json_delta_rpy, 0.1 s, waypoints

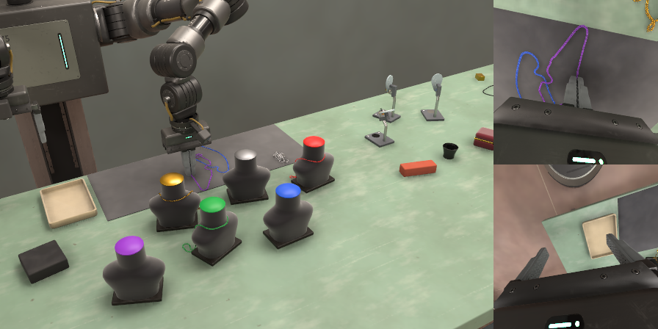R 449 -82 153, 0 0 -100, 0 100 0, 110. L 518 293 12, 0 0 -100, 0 -100 0, 1. Camera 1556 20 684, -79 32 -53, 40 92 -3

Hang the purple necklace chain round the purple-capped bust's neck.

{"right": {"position": {"x": 0.1, "y": -0.1, "z": 0.0}}, "left": {"position": {"x": 0.2, "y": 0.1, "z": 2.8}, "rotation": {"roll": 0.1, "pitch": 0.1, "yaw": 0.5}, "grip": 0.00}}
